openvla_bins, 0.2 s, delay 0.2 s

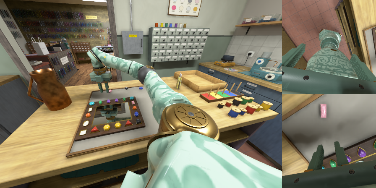R -235 -22 607, 0 85 52, 100 1 -2, 27. L -294 64 -38, 0 85 52, 38 -48 79, 110. Base. Head -68 32. Camera 1427, 0 -85 -52

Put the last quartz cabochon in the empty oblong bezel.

129 124 144 127 140 135 63 128 128 128 128 128 128 255 128 128 128 128 128
